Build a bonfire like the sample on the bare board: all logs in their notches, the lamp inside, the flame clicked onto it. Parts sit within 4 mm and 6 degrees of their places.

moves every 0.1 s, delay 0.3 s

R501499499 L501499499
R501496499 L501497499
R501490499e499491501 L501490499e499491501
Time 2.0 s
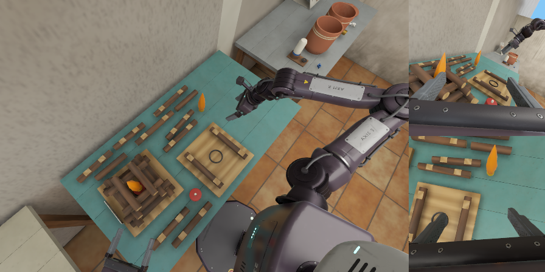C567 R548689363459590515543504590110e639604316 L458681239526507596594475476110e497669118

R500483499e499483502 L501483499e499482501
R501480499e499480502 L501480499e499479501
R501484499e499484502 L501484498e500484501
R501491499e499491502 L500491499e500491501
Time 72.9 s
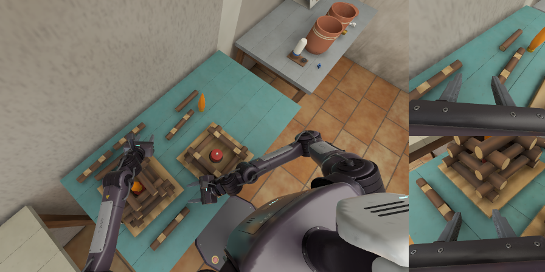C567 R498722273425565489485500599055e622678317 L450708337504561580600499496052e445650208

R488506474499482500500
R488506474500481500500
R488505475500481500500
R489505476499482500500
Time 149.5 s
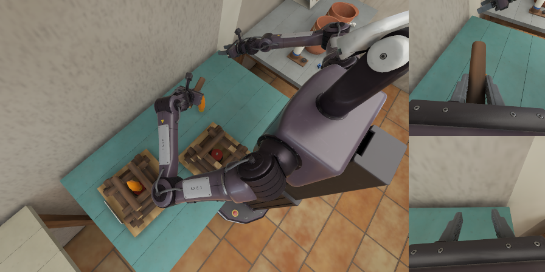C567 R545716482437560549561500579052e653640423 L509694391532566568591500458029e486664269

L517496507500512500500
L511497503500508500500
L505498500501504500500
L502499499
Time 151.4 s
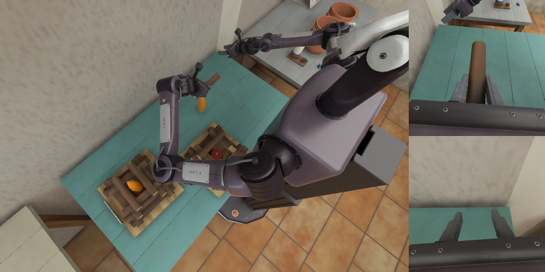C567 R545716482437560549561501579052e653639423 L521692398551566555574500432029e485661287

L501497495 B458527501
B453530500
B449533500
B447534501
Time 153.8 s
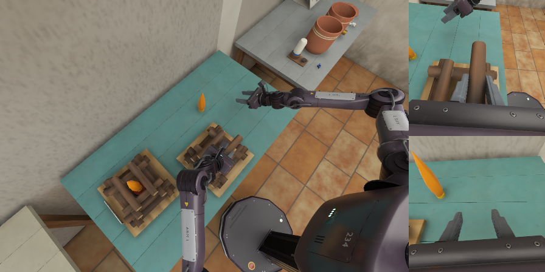C567 R565716399436560549561500579052e674639341 L542692315551566556574500433029e507661204

L502520498
L502532500
L503539500501500500500
L502535500
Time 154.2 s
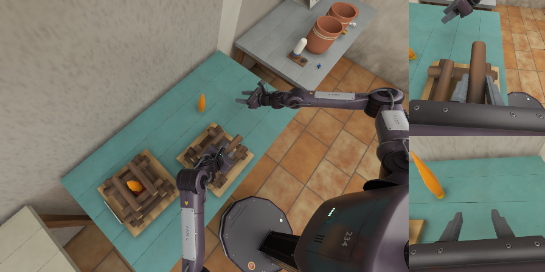C567 R565716399436560548561500579052e674639341 L542694316551566555574499433029e507661204

L501526499
L501515498
L501508498
L500503498
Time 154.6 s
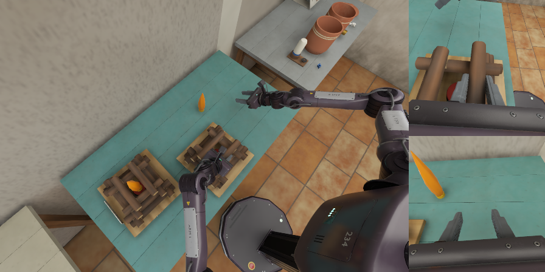C567 R565716399436560548561500579052e674639341 L543709316551566556574500433029e510666203

L500501499500500500523
hold
hold
hold
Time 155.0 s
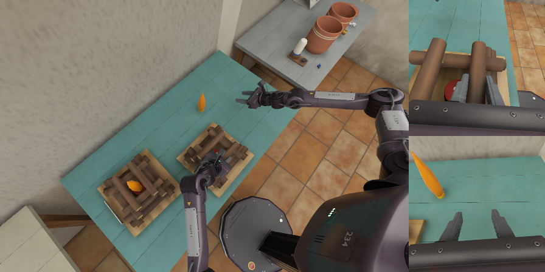C567 R565716399436560548561500579052e674639341 L543714316551566556574500433029e511667203

hold
L500499498
hold
hold
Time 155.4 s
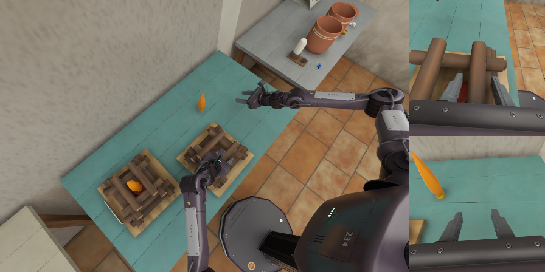C567 R565716399436560548561500579052e674639341 L543714317551566556574500433052e511667203

hold
R492500496500501500513 L500496499
R482501494 L500491498
R469503490500502499500 L499483497
R457504487499503498500 L498477495501499500500
R450504485499503498500 L495477487501497500500
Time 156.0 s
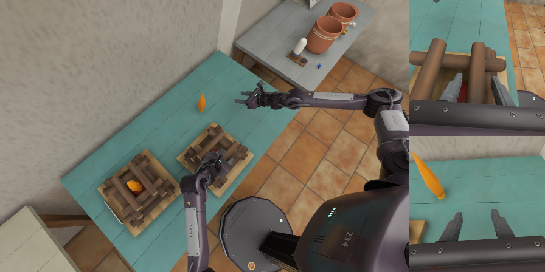C567 R563716398437560549561501579052e673640341 L543713316551566556574500433052e511667203

R449503484499503498500 L491480476500495499500
R451500484499503499500 L487487464501493499500
R455499485499503499500 L484494456502492499500e499500448
R466499488499502499500 L483501453501491499500e503498443
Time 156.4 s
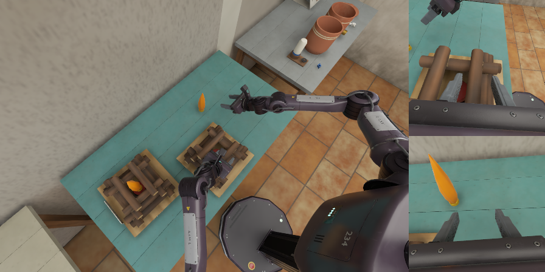C567 R544719393440562550564500577065e659647343 L541704313549565558576500435052e509665200

R478499492500501499500 L482506453501490499500
R490499496 L483511454502490499500
L484515455502491499500
L483517455501491499500
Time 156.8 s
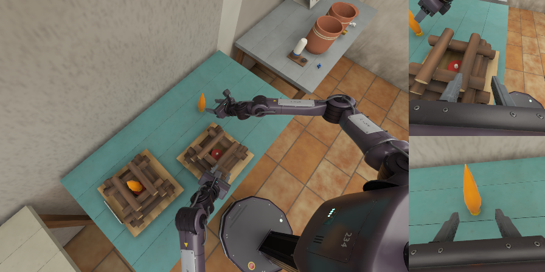C567 R526719386443564551567500574065e642652342 L535703293541564565584500446052e509664177

L483517456501491499500
L484517458502491499500
L485515461502492499500
L489511471501494500500
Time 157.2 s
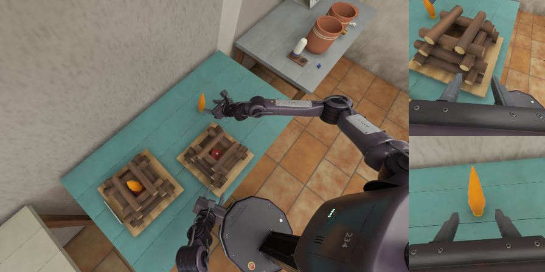C567 R524719386443564552567500574065e639653342 L528709273532562572591500459052e514654152

L493507482501496500500
L497503492
L500501497
hold
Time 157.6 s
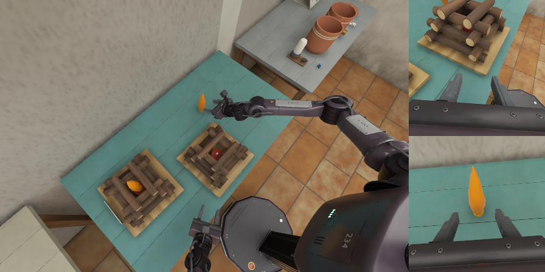C567 R524719386443564552567500574065e639653342 L522715258525560576595500469052e517637140

hold
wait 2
L502499500
R502499500
hold
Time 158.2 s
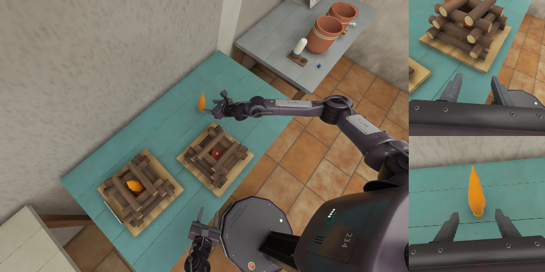C567 R524719386443564552567500574065e639653342 L522716256524560577595500470052e517635139

R501499500
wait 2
R494506506500501500500
R487513514
R480519520
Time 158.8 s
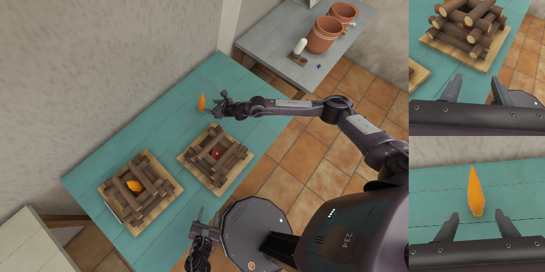C567 R524719386443564552567500574065e639653342 L522716257524560577595500470052e517635139

R478521522
R484516516
R491508509500500501500
R498503504
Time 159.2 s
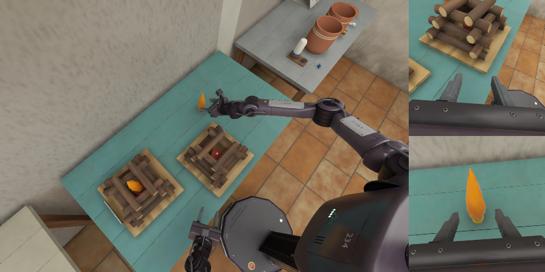C567 R520723390444564552568500573065e629655339 L522716257524560577595500470052e517635139

hold
hold
R501499499500500500460
R501499499500500500460
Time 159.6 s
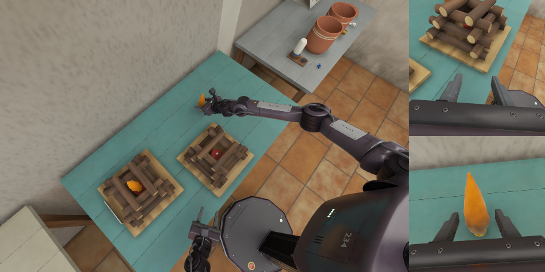C567 R513730396443564552568500574065e619656335 L522716257524560577595500470052e517635139

R501499499500500500460
R501499500500500500460
R501498500500500500460
R501498499500500500490
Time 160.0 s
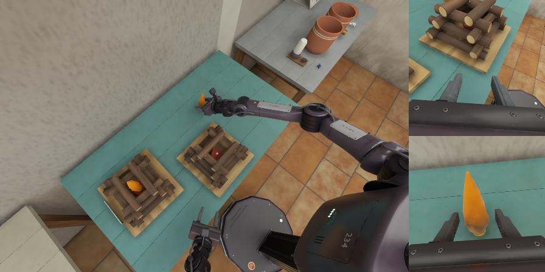C567 R513730396443564552568500574058e619656335 L522716257524560577595500470052e517635139

R502499499500500500490
R502499500500500500490
hold
R501499499
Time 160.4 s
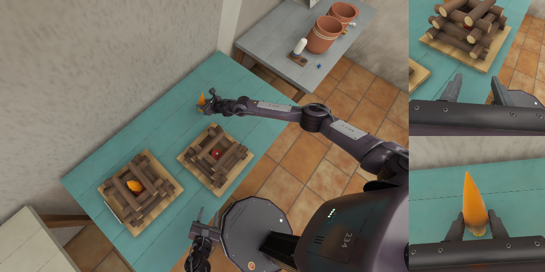C567 R513730396444564552568500574040e619656335 L522716257524560577595500470052e517635139

hold
hold
hold
R501495499
R502490498
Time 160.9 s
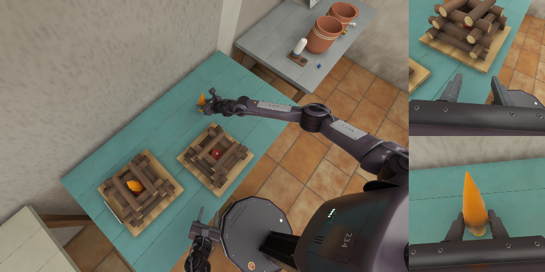C567 R513730397444564552568500574040e619656335 L522716257524560577595500470052e517635139

R503482495
R504476489
R506471478
R508469469
R509468464
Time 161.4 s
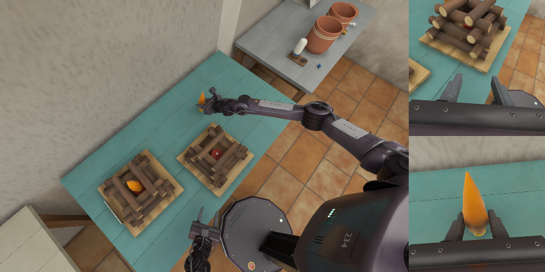C567 R513726395444564552568500574040e622655337 L522716257524560577595500470052e517635139

R509468461
R509468459
R509468459
R509469459
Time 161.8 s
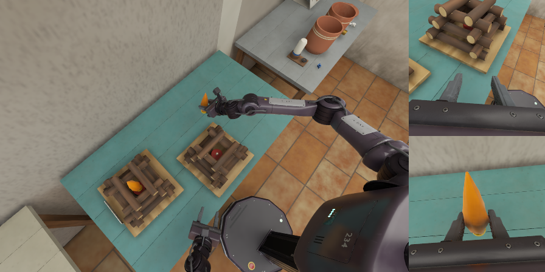C567 R516714385444564552568500574040e633652342 L522716257524560577595500470052e517635139

R509472458
R510476456
R510481453
R511488451
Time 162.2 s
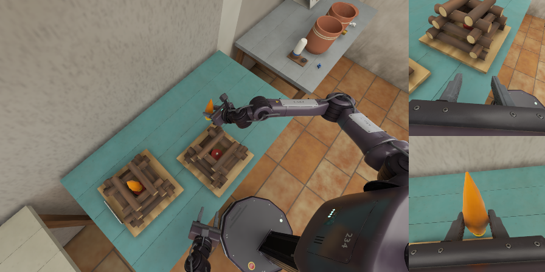C567 R521698365443564552568500574040e639650343 L522716257524560577595500470052e517635139

R511493450
R510497452
R509499455499500500500
R507500466e484536473
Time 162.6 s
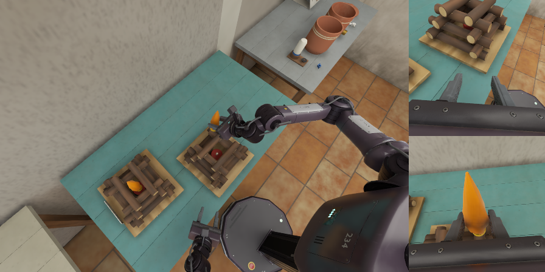C567 R526690345443564552567500574040e638654341 L522716257524560577595500470052e517635139

R505500479e490534471
R504501489e495520482
Re498506495
hold
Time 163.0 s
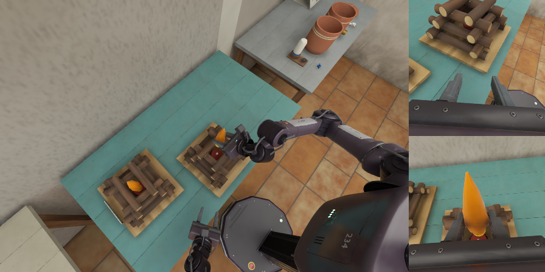C567 R530689327443564551567501574040e632667332 L522716256524560577595500470052e517635139

R501499500
hold
R501505499
R501513499e511478521
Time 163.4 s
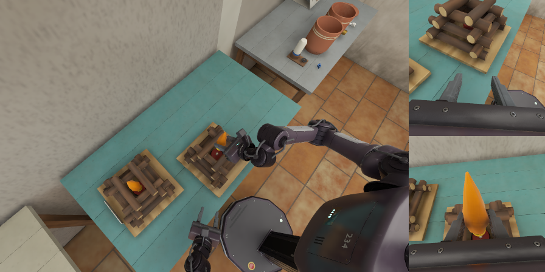C567 R531689324443565551567501574040e631672327 L522716257524560577595500470052e517635139

R501523499e513467527
R501531499
R502534500
R502534501
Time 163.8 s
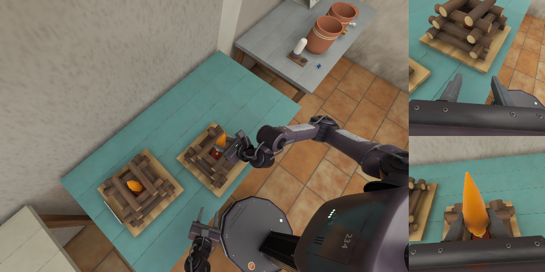C567 R531692324444565552568500574040e633668331 L522716256524560577595500470052e517635139

R502527501500500500500
R502519500
R502513499
R502509499
